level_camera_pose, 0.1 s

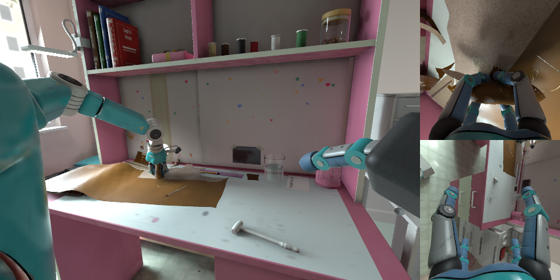R 127 105 125, -10 66 75, 79 -40 46, 126, tips 0 -73 123, 72 0 123, 0 72 123, -72 0 123. L -234 320 813, -9 93 35, 85 26 -45, 13, tips 0 17 122, 9 0 123, 0 -9 123, -9 0 122. Camera 345, -1 22 97, 100 4 0
R532526281490566575579460546126t500500500i500500500m500500500r500500500 L441580453491593535585526455013t500500500i500500500m500500500r500500500

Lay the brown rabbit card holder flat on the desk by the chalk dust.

L441573453491593535585526455013t500501500i498500499m500502499r500500501
